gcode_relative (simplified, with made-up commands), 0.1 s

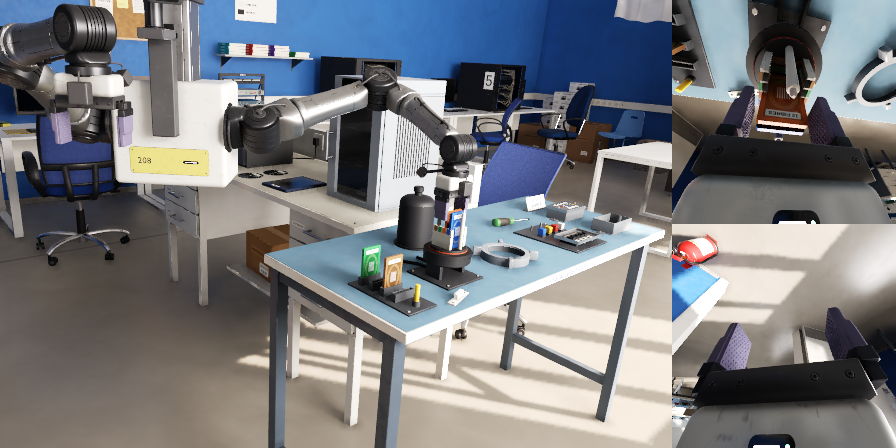R 590 31 418, 0 0 -100, 0 100 0, 94. L 104 754 180, 0 0 -100, -64 76 0, 66. Base. Camera 1516 450 575, -95 0 -30, -2 100 5

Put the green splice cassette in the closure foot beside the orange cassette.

T2 G91 G1 X-0.9 Y0.0 Z11.8
